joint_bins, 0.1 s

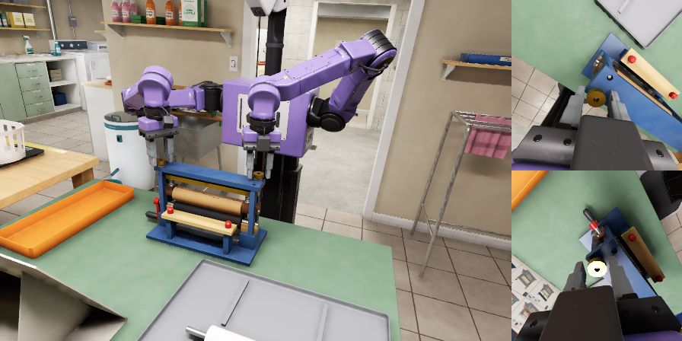R joints 88 39 110 96 -36 -140 -135, 512 -160 240, 0 0 -100, -91 42 0, 39. L joints 148 24 41 106 -19 -79 101, 461 121 239, 0 0 -100, 50 -87 0, 39. Torso joints 724. Base. Camera 1192 385 586, -86 -32 -40, -37 93 6

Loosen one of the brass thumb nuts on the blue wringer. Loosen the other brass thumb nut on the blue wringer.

137 129 117 128 127 137 161 106 120 134 137 128 122 120 95 106 128 128 128 128
